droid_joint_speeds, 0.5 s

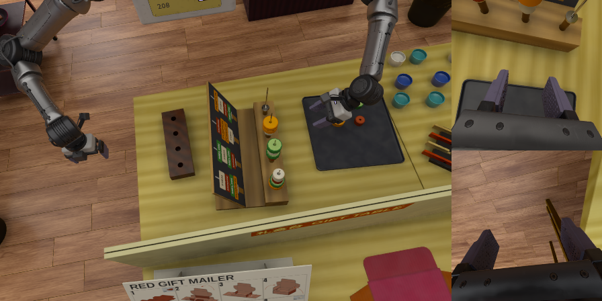R joints 5 61 -24 112 57 -86 31, 376 -413 88, 0 0 -100, 0 100 0, 94. L joints 24 73 -48 101 114 -63 92, 393 368 137, -5 -67 -74, -100 8 0, 53. Torso joints 432. Base. Camera 877 36 1047, -41 1 -91, 15 99 -5

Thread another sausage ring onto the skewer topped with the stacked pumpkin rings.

[0.00, 0.00, 0.00, 0.00, 0.00, 0.00, 0.00, 0.00, -0.14, 0.04, 0.07, -0.64, 0.27, -0.27, -0.70, 0.54, 0.000, 0.000, 0.000, 0.000]
